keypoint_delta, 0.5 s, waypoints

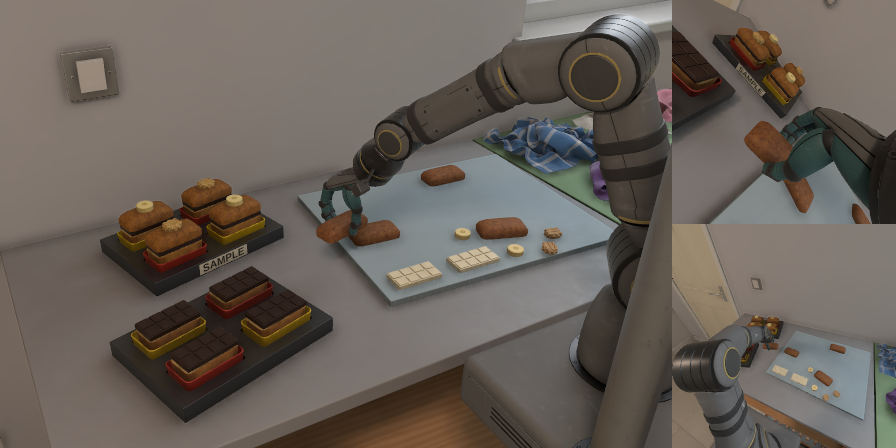R 14 591 1004, 1 100 0, -71 0 70, 37, tips 13 15 105, 17 65 106, 4 65 105. Base. Camera 693, 0 51 86, 100 -1 0

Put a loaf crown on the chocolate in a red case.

R379502421489500510511500489t499504499i500498500m500498500 B500500500
